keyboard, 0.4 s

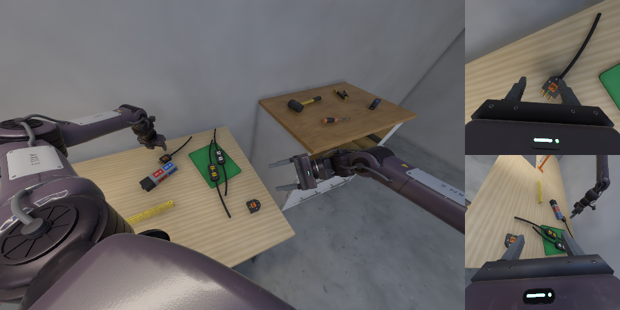R 155 459 320, -89 46 8, -31 -71 63, 76. L -403 584 600, -15 92 36, 98 17 -3, 66. Base. Head 29 47. Camera 1493, 0 73 68, 100 0 0

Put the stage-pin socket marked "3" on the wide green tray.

R> a15 f49 s1 k15 e2 l11 L> d8 f1 s3 k10 e12
